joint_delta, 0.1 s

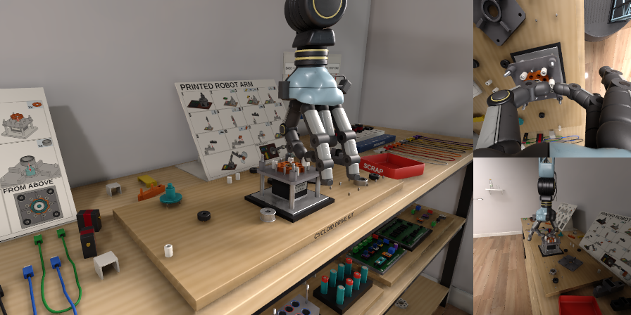R joints -36 60 1 119 -36 1 -98, 459 305 125, 0 0 -100, -99 16 0, 4, tips 0 -15 159, 30 95 176, 0 12 160, -30 96 176. Torso joints 858. Camera 73 726 293, 80 -53 -29, -55 -83 -1

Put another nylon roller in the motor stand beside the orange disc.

R498503498499500497501496t500507496i500500500m500489494r500500500
